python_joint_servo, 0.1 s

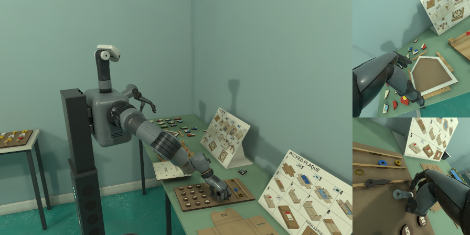R joints 19 84 -66 115 22 -68 128, 447 -444 15, 1 0 -100, 46 -89 0, 10, tips 17 28 108, 26 65 109, 6 43 75, -13 40 67. L joints -12 53 25 116 61 -76 0, 474 496 214, 0 -1 -100, -100 9 0, 96, tips 17 13 122, 29 -106 123, 6 -107 125, -18 -107 121. Torso joints 706. Base. Camera -281 -1332 830, 46 83 -32, 87 -49 -2
right.servo_j([0.332, 1.473, -1.146, 2.008, 0.383, -1.192, 2.233])
right.gripper.move(0.010)
right.move_thumb(0.017, 0.028, 0.108)
right.move_index(0.026, 0.065, 0.109)
right.move_middle(0.006, 0.043, 0.075)
right.move_ring(-0.013, 0.040, 0.067)
left.servo_j([-0.203, 0.925, 0.437, 2.030, 1.061, -1.334, -0.003])
left.gripper.move(0.096)
left.move_thumb(0.017, 0.013, 0.122)
left.move_index(0.029, -0.106, 0.123)
left.move_middle(0.006, -0.107, 0.125)
left.move_ring(-0.018, -0.107, 0.121)
torso.move(0.706)
base.move(0.000, 0.000, 0.000)

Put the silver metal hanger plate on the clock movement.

right.servo_j([0.327, 1.452, -1.152, 1.986, 0.367, -1.186, 2.238])
right.move_thumb(0.018, 0.028, 0.107)
right.move_index(0.025, 0.065, 0.109)
right.move_ring(-0.013, 0.040, 0.066)
